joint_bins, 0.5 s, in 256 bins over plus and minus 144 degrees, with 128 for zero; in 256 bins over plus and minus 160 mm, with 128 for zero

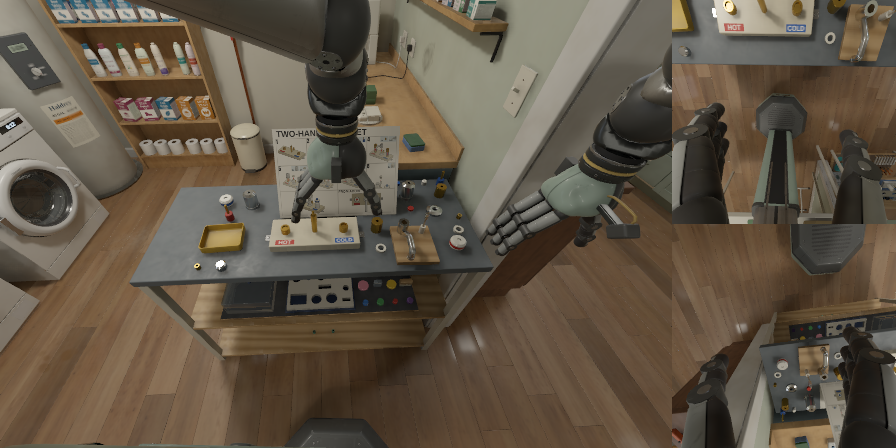R joints -18 133 23 120 -67 34 53, 430 -360 322, 0 0 -100, 0 100 0, 126, tips 0 -75 145, 23 74 147, 0 74 147, -23 74 147. L joints 143 4 -127 101 -48 46 -84, 482 2 344, 0 0 -100, 0 -100 0, 126, tips 0 76 145, 23 -74 147, 0 -74 147, -23 -74 147. Torso joints 757. Base. Head 1 47. Camera 128 -4 684, 68 1 -74, 2 -100 0

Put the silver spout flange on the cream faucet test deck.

129 128 128 128 128 128 128 255 128 128 128 128 128 128 128 128 128 128 128 128 128 128 128 128 128 128 128 255 128 128 128 128 128 128 128 128 128 128 128 128 128 200 165 130 128 128
